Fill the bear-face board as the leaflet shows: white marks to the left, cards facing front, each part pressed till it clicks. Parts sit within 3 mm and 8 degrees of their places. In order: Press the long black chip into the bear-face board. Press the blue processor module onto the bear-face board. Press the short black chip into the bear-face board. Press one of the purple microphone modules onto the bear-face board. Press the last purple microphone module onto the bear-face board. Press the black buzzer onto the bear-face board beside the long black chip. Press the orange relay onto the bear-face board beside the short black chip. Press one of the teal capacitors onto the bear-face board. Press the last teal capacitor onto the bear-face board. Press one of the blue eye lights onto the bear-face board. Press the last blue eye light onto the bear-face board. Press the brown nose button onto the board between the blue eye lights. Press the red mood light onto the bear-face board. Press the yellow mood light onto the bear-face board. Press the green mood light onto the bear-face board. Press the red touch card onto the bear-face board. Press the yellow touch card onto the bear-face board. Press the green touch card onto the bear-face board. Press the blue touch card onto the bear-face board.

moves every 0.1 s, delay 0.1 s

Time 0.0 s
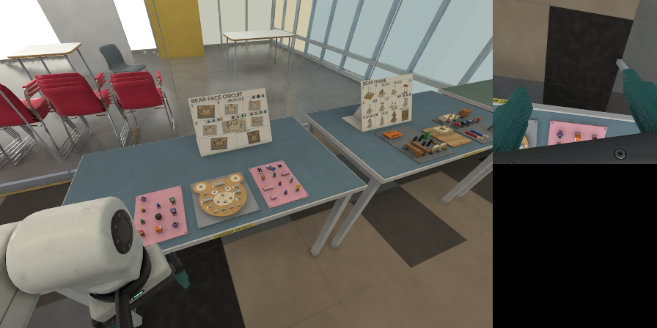C542 R461604275500600500423500436094e478544194

hold
B502501499
B506504495
B511509491
B516513487
B521516483
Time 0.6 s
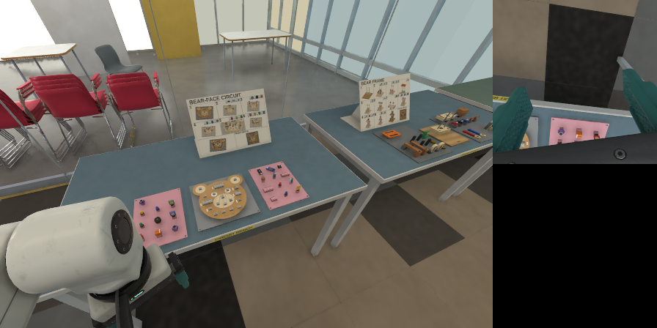C542 R460604275500600500423500436094e478544194

B527519479
B531523476
B534526473
B537527470
B539528469
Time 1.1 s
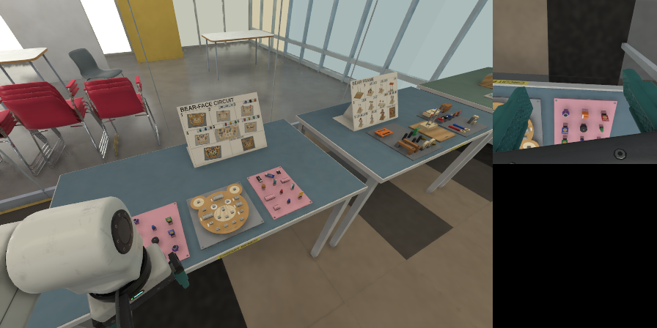C542 R460604275500600500423500436094e478544194

B540529468
B541530468
B540529469
R500500500 B538528470
B536527471
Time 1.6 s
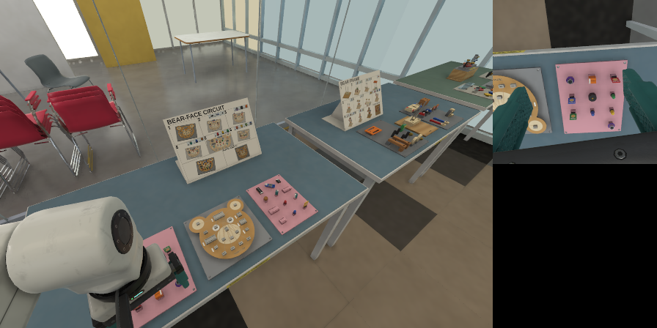C542 R460604275500600500423500436094e478544194

B533524474
B529521477
B525518480
B520515484
B515511489
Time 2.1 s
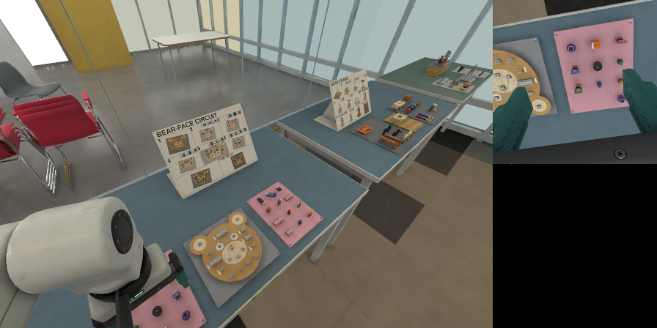C542 R461604275500600500423500436094e478544194

B509507493
hold
hold
hold
hold
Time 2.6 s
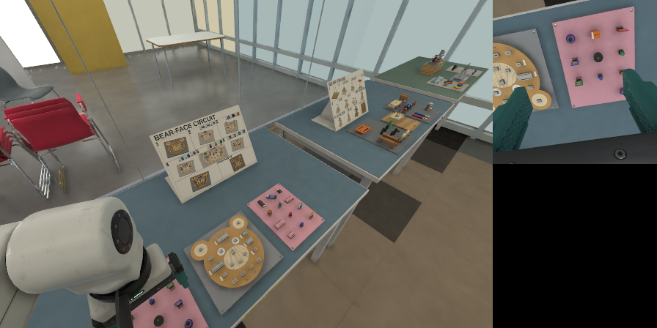C542 R461604275500600500423500436094e478544194

hold
hold
R500502500
R500508500e500508500
R500516500e500517500
R500523500e500523500
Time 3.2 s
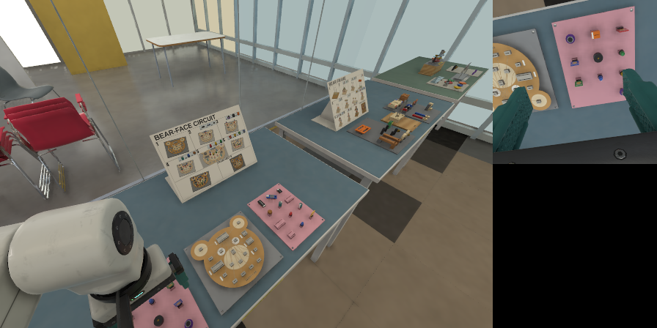C542 R460605275500600500423500436094e478546194

R500527500e500526500
R501526500e500525500
R501524500e500524500
R500522500e500523500
R500522500e500523500
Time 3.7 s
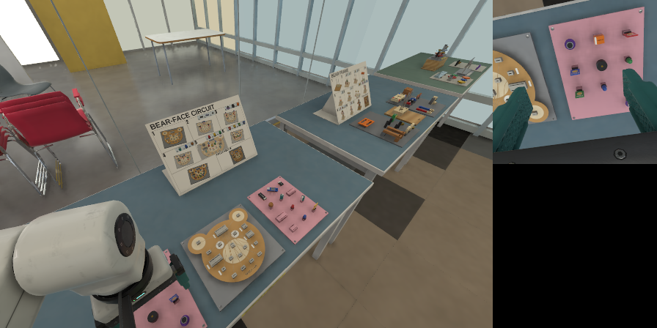C542 R461606275500600500423500436094e478546194

R500520500e500521500
R500514500e499517500
R500506500
hold
hold
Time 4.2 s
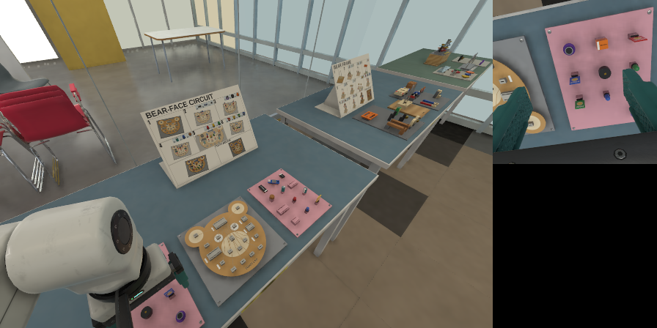C542 R461603275500600500423500436094e478544194

hold
hold
hold
R503502505500500500460
R507505511500500500460
R514507523500500500460
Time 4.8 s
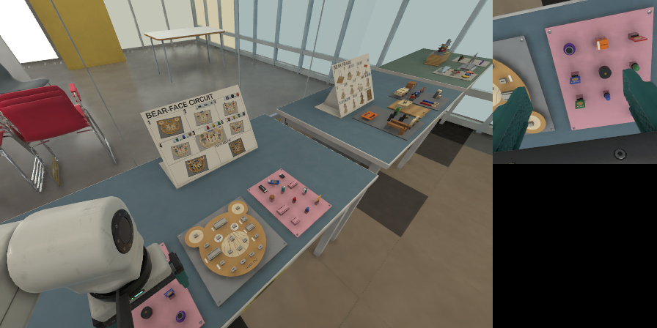C542 R461604276500600500423500436094e477545196

R520508533
R524509542500501500460
R527509547500501500460e484507546
R529510549500501500460e486507550
R528510549500500500466e489508552
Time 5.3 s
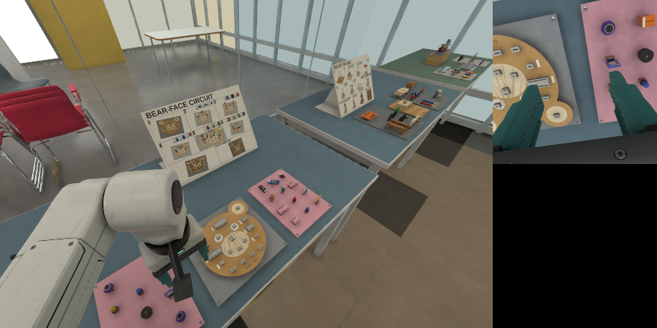C542 R473609296500600500423500437060e469549217

R528510549e493511553
R529510549e496510553
R529510549501501500500e499508553
R528510548
R528511548
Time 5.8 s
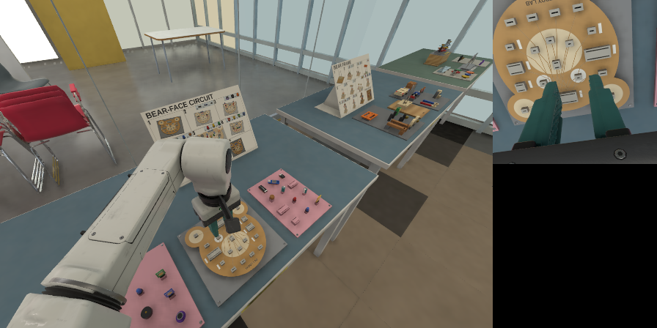C542 R487615322500600500422500437030e467554245

R528511549
R528512549e513506554
R528513548500501500500e516504552
R528514547e519505550
R527515547e523507548
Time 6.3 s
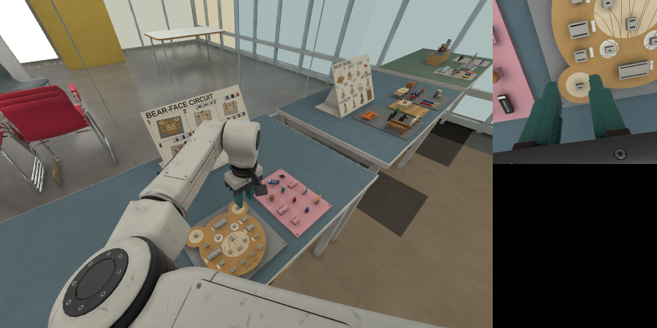C542 R501621348500600499422500438030e475558273

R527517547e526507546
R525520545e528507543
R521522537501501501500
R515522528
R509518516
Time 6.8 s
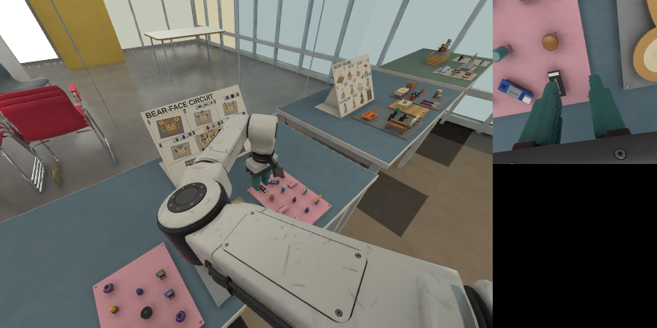C542 R514631370500600499421499438030e488562294

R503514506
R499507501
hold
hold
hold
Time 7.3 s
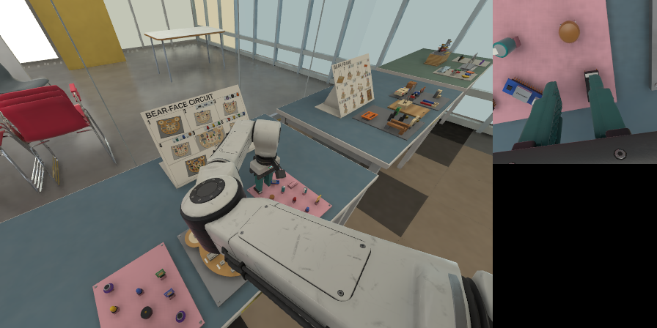C542 R515636373500600500421500438030e490564296

R499496500500502500500
R498492500500505500500
R494491499500511500500
R491494498500516500500
R490499498500517500500
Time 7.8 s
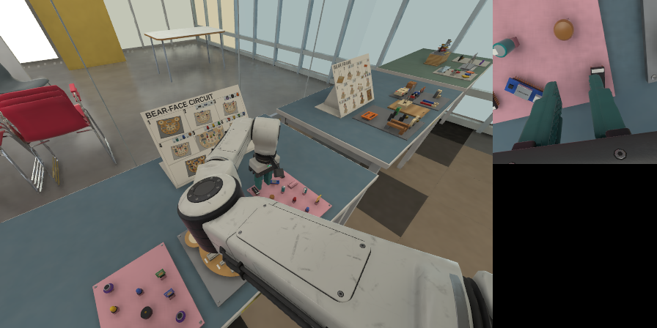C542 R514634373500600500415500448030e489562295

R491503499500515500500e497497497
R494506499500510500500e499499499
R498507500500505500500e500501499
R500506500
R500502500
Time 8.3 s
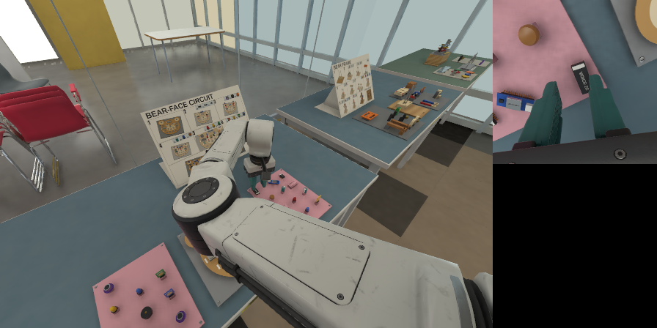C542 R511636372500600500406500465030e488562294

hold
hold
R497501498500492500500
R494503496500484499500
R495505496501486499500
R497506497500492500500
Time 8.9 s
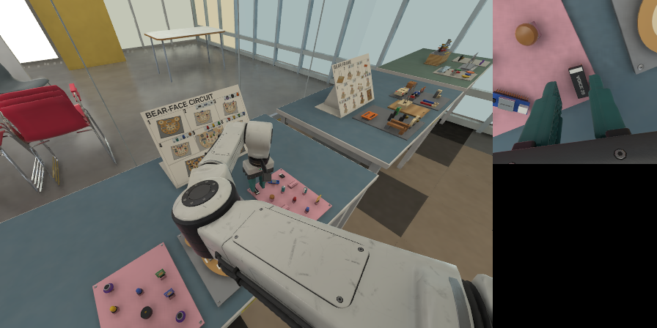C542 R509637371501600500412501452030e488564292

R499507499
R499507500500499500500
R500504500
hold
hold
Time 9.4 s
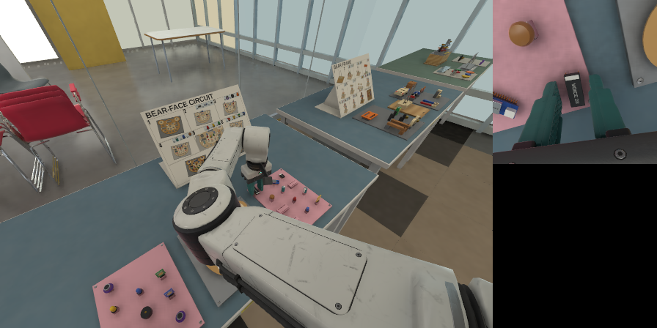C542 R508640371501600500414501448030e488565292

R500499499500500500470
hold
hold
hold
hold
hold
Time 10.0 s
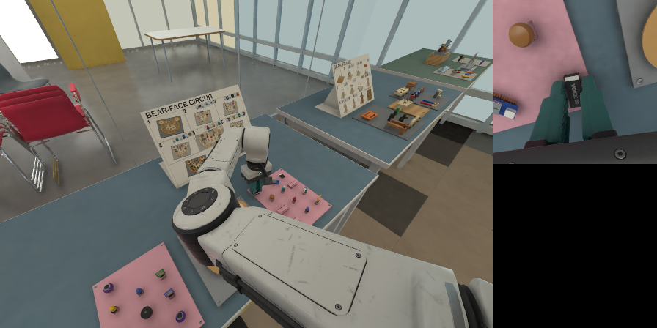C542 R508640371501600500414501448014e488565292

hold
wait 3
R500495500
R500489499500501500500
R496480493500505500500
R492474484500511500500e483485486
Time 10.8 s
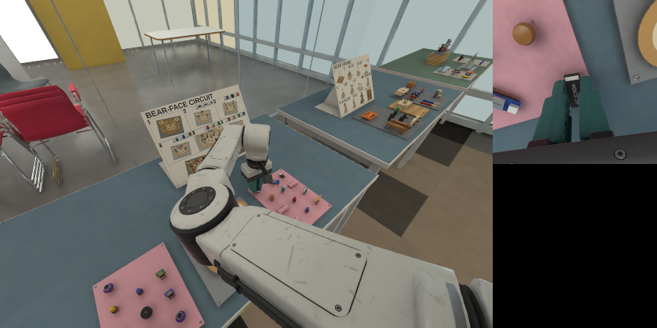C542 R508636370501600501413501451014e486563291

R485474471500520500500e476483474
R479478459500527500500e472485461
R474484451499532500500e472489453
R473489448499535500500e475490450
R472492447499536500500e478489448
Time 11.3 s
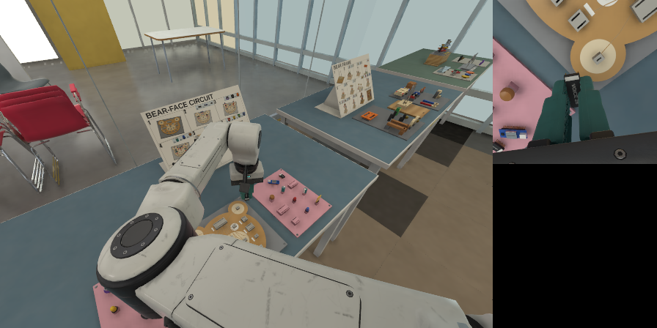C542 R497626349500600501400500498014e473556270

R472495447499536500500e482489446
R472499447499536500500e486490446
R473502448500536500500e490490446
R475505451500533500500e494492449
R478507457500529500500e497492456
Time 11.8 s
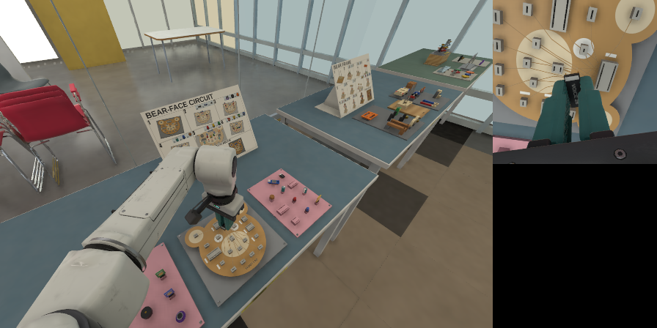C542 R483626321500600501418500558014e466551242

R483511466499523500500e500498467
R487512476500516500500e502502478
R494512488500509500500e502504489
R498511496
hold
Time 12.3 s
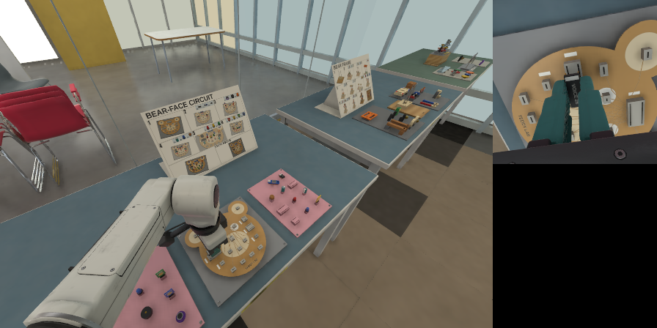C542 R478632311500600500436500577014e467552231

R500502500
hold
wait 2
R500503500
R500506500
hold
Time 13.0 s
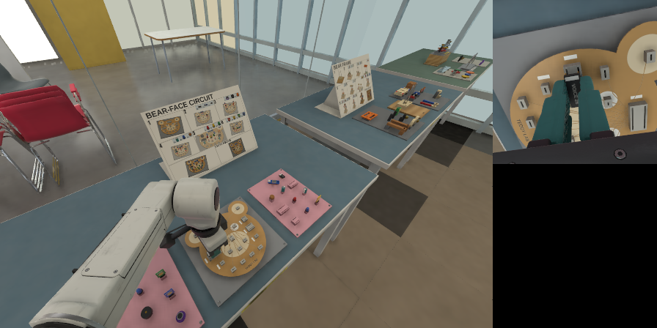C542 R478633311500600500436500577014e467553231

hold
R500500500
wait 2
R500500500
R500501500
R500503500
R500504500
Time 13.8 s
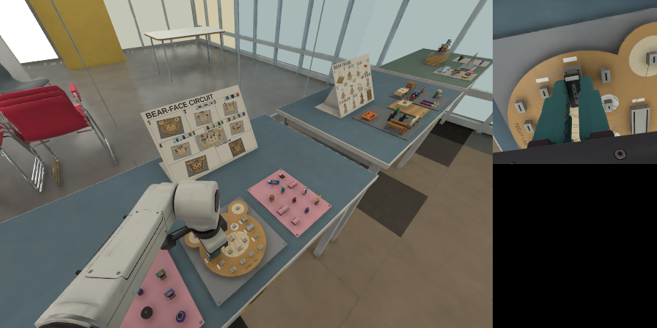C542 R478635311500600500436500577014e468554232

R500505500
R500506500
R500507500
R500509500
hold
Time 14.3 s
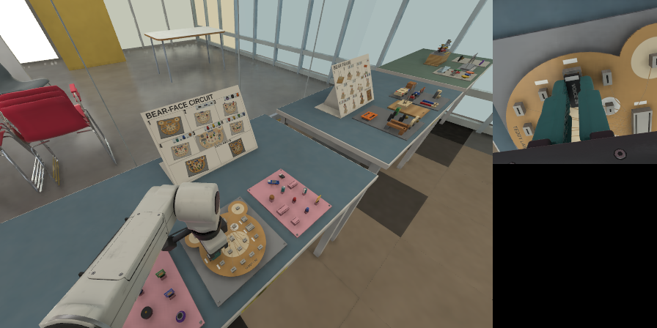C542 R478636311500600500436500577014e468555232

R500507500
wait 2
R500502500500500500510
R500501500500500500508
R500500500
hold
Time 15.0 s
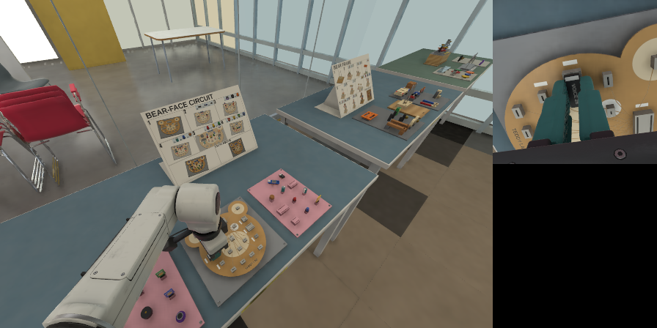C542 R478637311500600500436500577015e468555232

hold
hold
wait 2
R501494501500500500511
R502488502500501500500
R508484511500504500500
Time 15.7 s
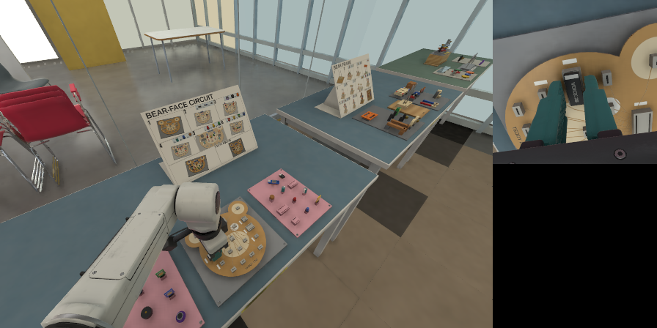C542 R478634311500600500436500577022e468554232

R515483522500507500500e496490523
R523485534500510500500e497492537
R529488541500513500500e500495546
R533492546500514500500e504498552
R533494547500515500500
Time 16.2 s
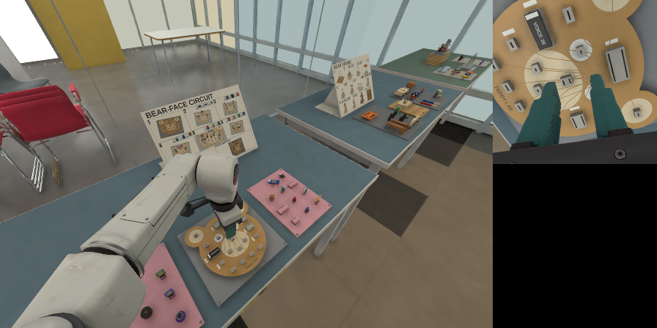C542 R490627329500600500452500588033e467550252

R533497547500515500500
R533498547501514500500
R533500547501514500500e518500551
R533501546501515500500e522499552
R533502547500515500500e526501550
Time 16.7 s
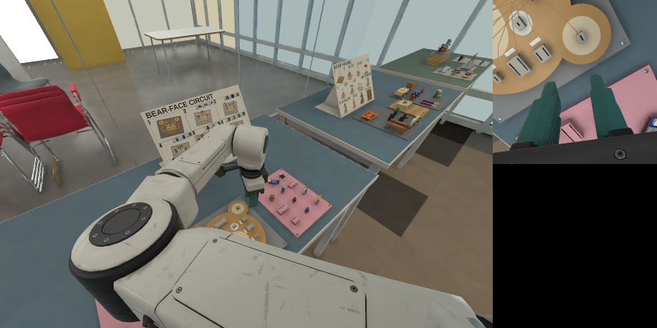C542 R507627354500600500477500597033e475551280

R533503546500515500500e529503547
R533506546501514500500e532504545
R532508545501514500500e535504542
R527511538501512500500e534506537
R521514530501509500500
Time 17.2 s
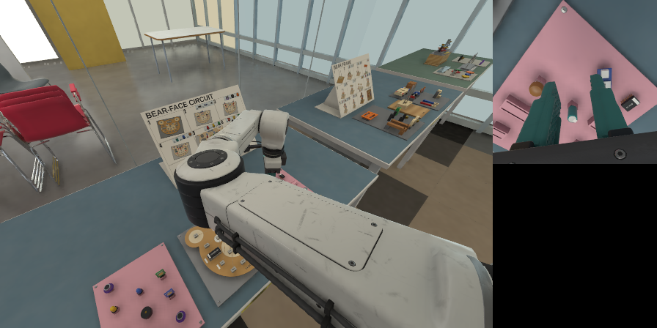C542 R523631377501600500503500600033e492553303

R512514518501505500500
R505511508501503500500
R500506502
R500502500
hold
